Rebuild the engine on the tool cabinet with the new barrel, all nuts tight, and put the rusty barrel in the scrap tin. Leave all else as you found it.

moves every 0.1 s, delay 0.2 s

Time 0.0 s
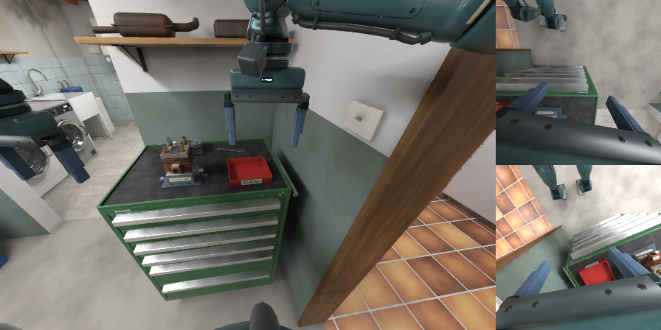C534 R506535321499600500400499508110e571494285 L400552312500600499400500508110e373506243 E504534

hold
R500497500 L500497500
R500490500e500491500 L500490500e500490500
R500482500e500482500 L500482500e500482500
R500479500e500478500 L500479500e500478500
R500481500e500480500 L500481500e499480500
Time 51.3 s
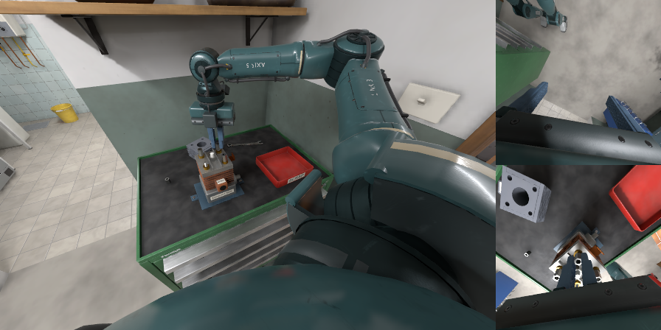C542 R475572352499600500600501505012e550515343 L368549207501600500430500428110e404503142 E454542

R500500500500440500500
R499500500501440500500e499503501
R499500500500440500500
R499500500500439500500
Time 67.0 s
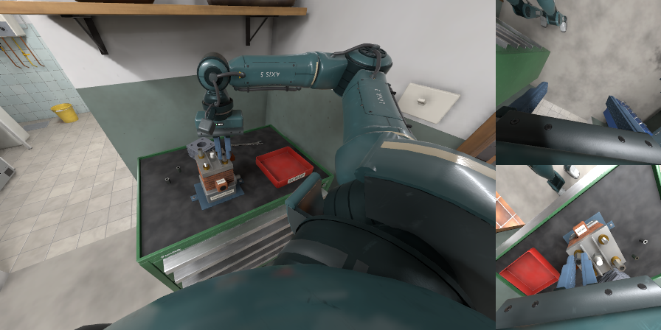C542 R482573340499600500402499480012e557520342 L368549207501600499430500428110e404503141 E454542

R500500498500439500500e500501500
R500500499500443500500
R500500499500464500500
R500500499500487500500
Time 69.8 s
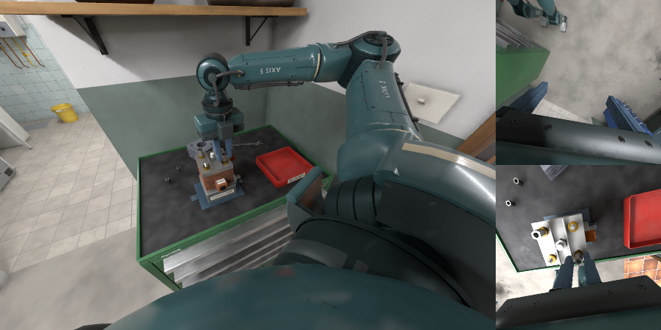C542 R481573339499600500592501539020e557515341 L368549207501600499430500428110e404503142 E454542

R500500500500511500500
R500500500500466500500e501500500
R500500500500444500500
R500500500500440500500
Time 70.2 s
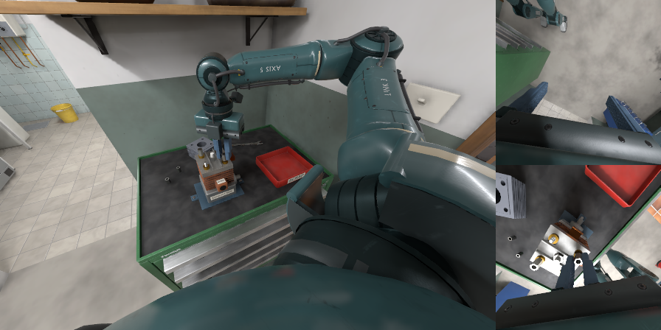C542 R482573339499600500598501480014e557514341 L368549207501600500430500428110e404503142 E454542

R499500500500440500494
R499500500500439500500e500503501
R499500500500439500500
R499500500500440500500
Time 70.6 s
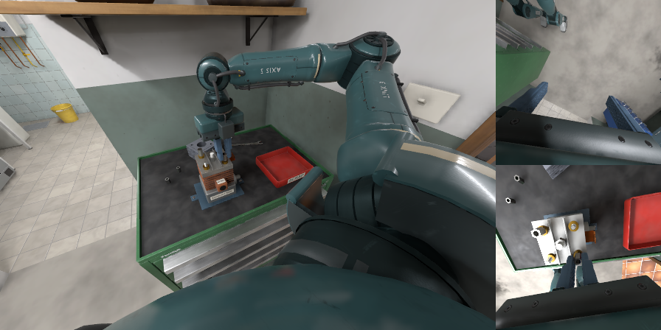C542 R482573339499600500579501561014e557516341 L368549207501600499430500428110e404503142 E454542

R499500500500440500500e500502501
R499500500500440500500
R499500499500440500500
R499500499500440500500e500503501
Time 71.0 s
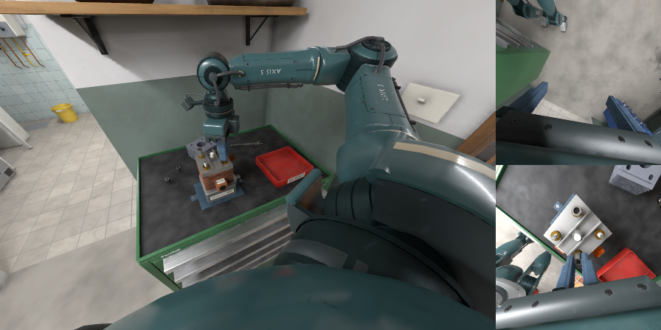C542 R482573340499600500502500600014e557517342 L368549207501600499430500428110e404503142 E454542

R499500499500439500500
R499500499500439500500
R499500499500440500500e499503501
R499500499500440500500
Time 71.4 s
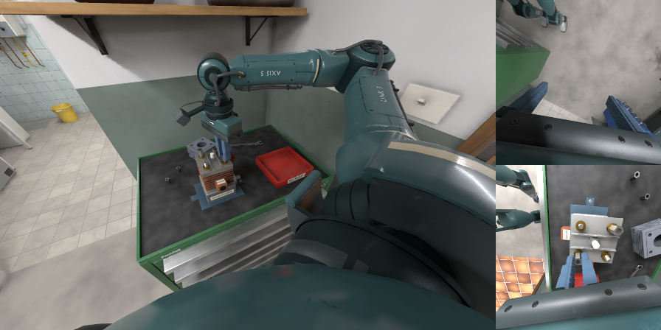C542 R482573340499600500416499555014e557520342 L368549207501600499430500428110e404503141 E454542

R499499498500439500500e500500500
R499499498500440500500
R499499498500440500500
R500499498500439500500
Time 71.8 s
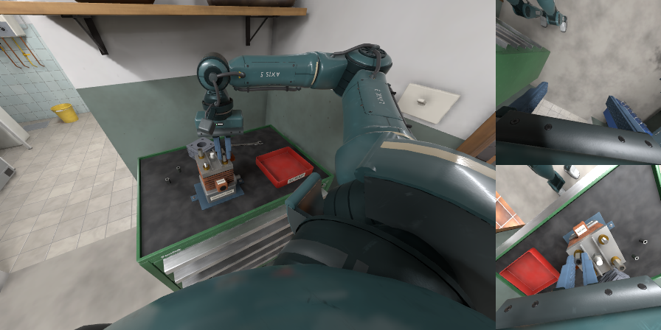C542 R482573340499600500402499480014e557520342 L368549207501600499430500428110e404503141 E454542

R500499499500440500500e501501500
R500499499500444500500
R500500499500464500500
hold
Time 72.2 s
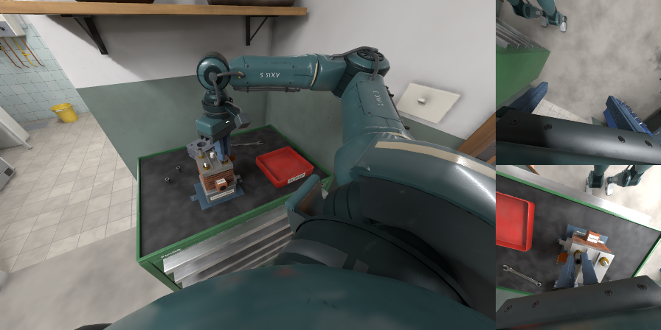C542 R482573340499600500454500411014e557521343 L368549207501600499430500428110e404503141 E454542

R500500499500498500500
hold
R500500499500504500510
R500500499500525500506
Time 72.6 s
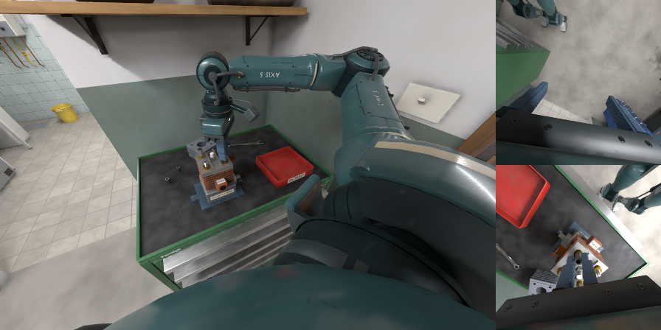C542 R482572340499600500484500401014e557521343 L368548207501600499430500428110e404503142 E454542

R500500499500547500500e501496499
R500500500500558500500
R500499500500560500500
R500500500500561500500e501496499
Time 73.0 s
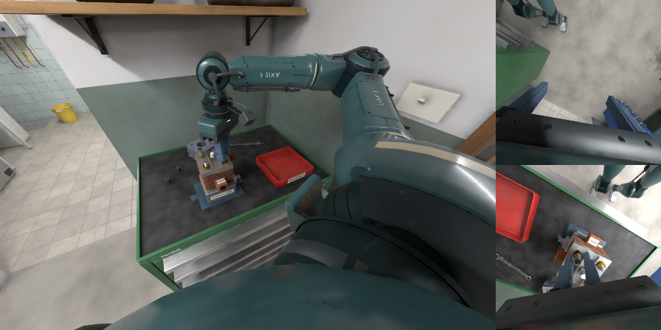C542 R482572339499600500451500413020e557521343 L368549207501600500430500428110e404503142 E454542

R500500500500561500500
R500500500500561501500
R500500501500560501500
R500500501500560500500e500495499
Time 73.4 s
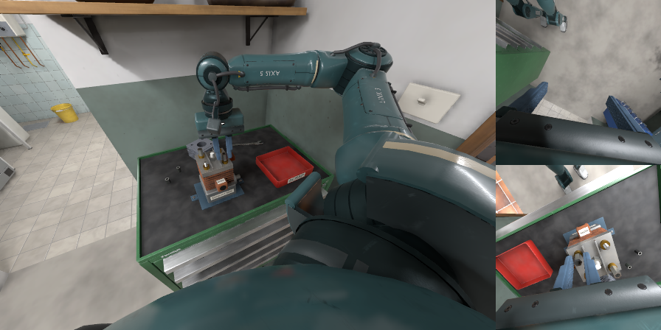C542 R482572339499600500401499484020e557519343 L368549207501600499430500428110e404503142 E454542

R500500500500560500500
R500500500500560500500
R500500500500561500500e500496499
R500500500500560500500
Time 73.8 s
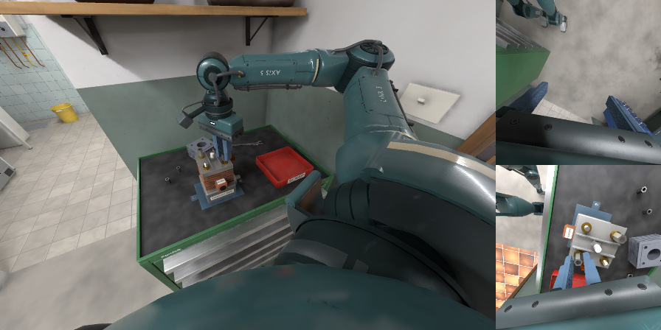C542 R481573339499600501426499567020e557518342 L368549207501600499430500428110e404503142 E454542

R500500500500560500500
R500500500500560500500e501494498
R500499500500561500500
R500499500500560500500
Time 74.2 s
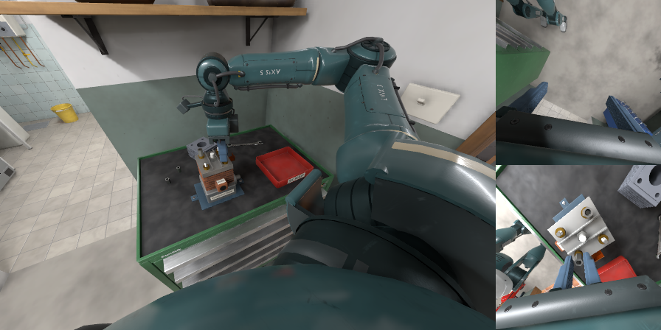C542 R482573339499600500506500600020e557517342 L368549207501600499430500428110e404503142 E454542

R500500500500560501500
R500501500500560501500e501495498
R500500500500561500500
R500500500500561500500
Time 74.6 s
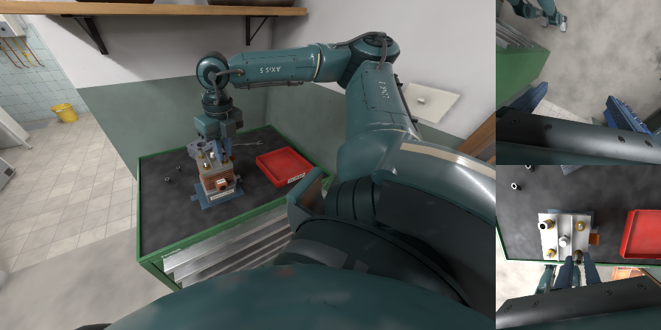C542 R481572339499600500581501558020e557516341 L368549207501600500430500428110e404503142 E454542

R500500500500560500500e500496499
R500500500499560500500
R500500500499552500489e499494498
R500500500500511500500
